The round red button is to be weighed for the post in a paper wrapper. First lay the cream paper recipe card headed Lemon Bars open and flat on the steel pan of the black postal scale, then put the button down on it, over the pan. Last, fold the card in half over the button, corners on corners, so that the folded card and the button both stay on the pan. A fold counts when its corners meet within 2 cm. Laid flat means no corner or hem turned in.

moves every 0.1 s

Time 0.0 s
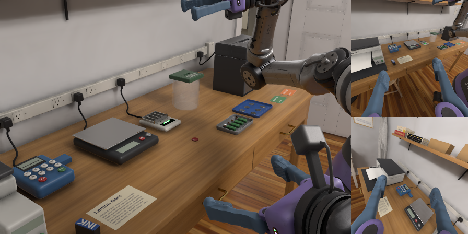C524 R503530475404520482481497598100e565584531 L520571352458529586583474549100e578626290

R500500500500500500492
R494514494506499497500
R486535484514497494485
R481547478519496492500
R480550477521495491492
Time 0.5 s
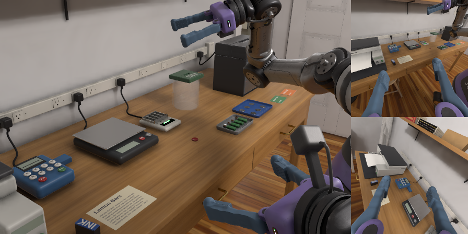C524 R497545468407533484475477594081e567582532 L520571352458529586583474550100e578626290

R480550479521495491500e496486501
R481549479520496491500e474506488
R480549478520495491493e464518479
R480550477521495490500e464518477
R480550478521496490493e466518474
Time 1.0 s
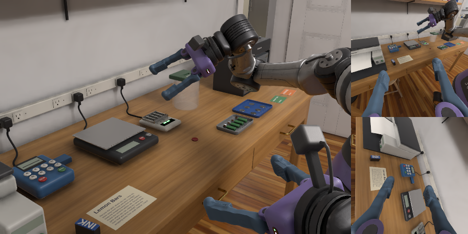C524 R486573456416554493461449576066e555585526 L520571352458529586583474550100e578626290

R480550478521496491500
R481550478521495491492
R481550478521495490500
R480550477520495490493e474502475
R480550477520495491500e474488479
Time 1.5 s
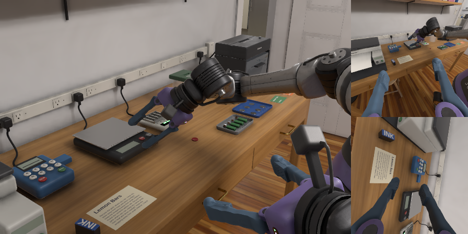C524 R475600444427567511444432548048e539592511 L520571352458529586583474550100e578626290

R481547480520496491492e473481478
R482545481519496491500e473480474
R486535485514497493500e479484478
R493519492507498496500e488490486
R498507497502499498500e496495496
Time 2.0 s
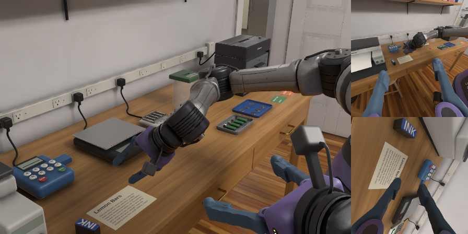C524 R467618436434571526434429526040e527583499 L520571352458529586583474550100e578626290

Re499497500
R500500500500500500500
hold
R500500500
R497508502
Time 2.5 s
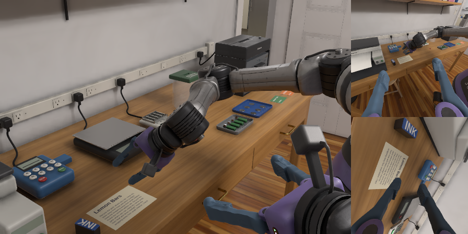C524 R467619436434571526434429526040e526582499 L520571352458529586583474550100e578626290

R492523505
R489533508
R489536509
R491531507
R494523504
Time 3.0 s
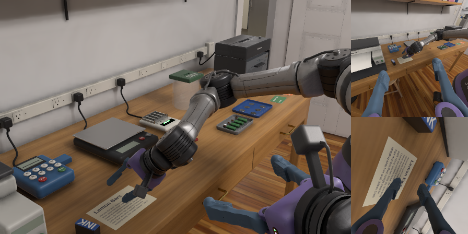C524 R462635440434571526434429526040e529588499 L520571352458529586583474550100e578626290

R497517502
R499513501
R505508496
R515503488
R522503483
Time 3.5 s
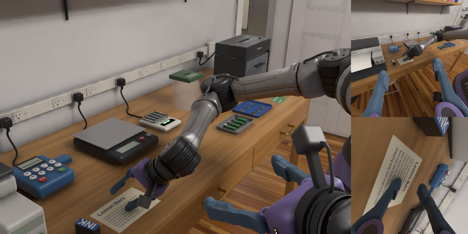C524 R465639437434570526435429526039e529591498 L520571352458529586583474550100e578626290

R525503482
R525503483e493496491
R525503482e488486489
R524503482e487485486
R524503482e487485484
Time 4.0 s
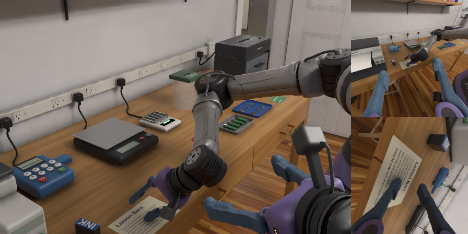C524 R478639428434570526435429526039e525587493 L520571352458529586583474550100e578626290

R519503487e490488487
R511503494
R504503499
hold
hold
R504497498e497493497
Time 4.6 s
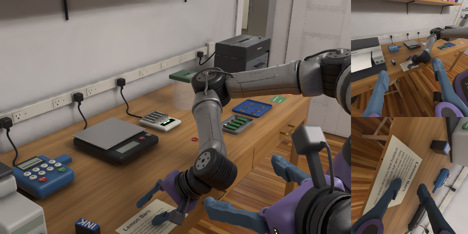C524 R482639425434570526435429526039e522584489 L521571352458529586583474550100e578626290

R508492494e493485493
R516492488e490482485
R524497482e488483477
R526500480e488484472
R524503482e490487470
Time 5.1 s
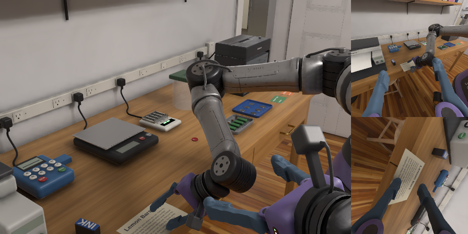C524 R491637418434571526434429526040e517576480 L520571352458529586583474550100e578626290

R515508489e493489478
R505514497e496492488
R497514503e499497497
R493510506500500500496e501501503
R491506509e502500509
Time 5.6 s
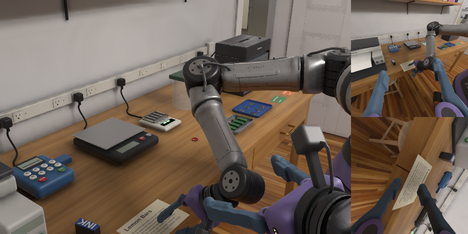C524 R494643416434570526435429526040e515573474 L520571352458529586583474550100e578626290

R490503510e502497511
R493501507
hold
hold
R500500500500500500464
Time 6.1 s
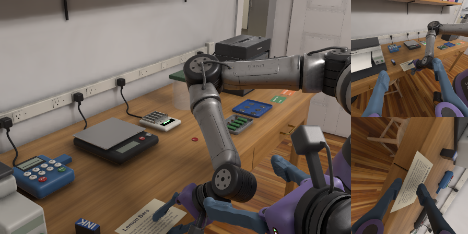C524 R491644419434570526434429526036e516572477 L520571352458529586583474550100e578625290

hold
hold
hold
hold
hold
hold
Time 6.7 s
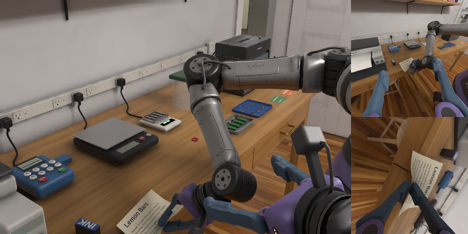C524 R491644419434571526434429526001e516572477 L520571352458529586583474549100e578625290

R497484509
R493467518
R492461521
R493463520
R492464522
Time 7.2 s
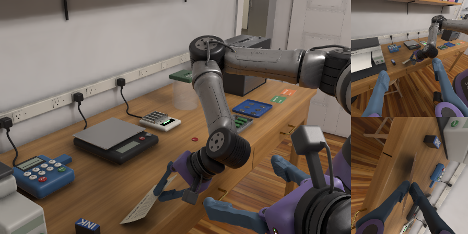C524 R488627429434571526434429526001e519562488 L520571352458529586583474549100e578626290

R490465524
R488469529
R486474535
R483482541e527489538
R481490545e530494538
